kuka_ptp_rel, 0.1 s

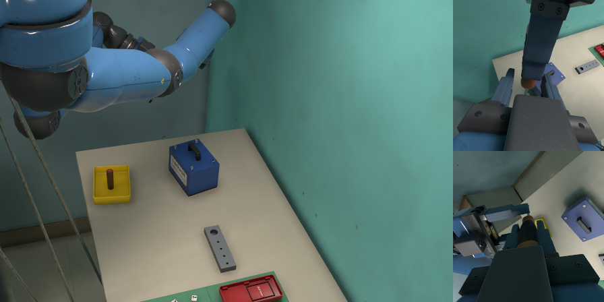R joints -47 56 40 31 -97 -10, 426 330 305, -40 33 -85, 76 -40 -51, 30. L joints 52 -12 126 55 -95 -71, 410 343 281, 74 -37 -56, -51 -86 -10, 50. Torso joints 808. Base. Camera 65 -897 1076, 31 71 -63, 94 -34 9

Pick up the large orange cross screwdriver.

R: PTP_REL {A1 -0.01, A2 0.02, A3 -0.05, A4 0.00, A5 0.02, A6 -0.01}
R: GRIP(0.4)
L: GRIP(54.7)
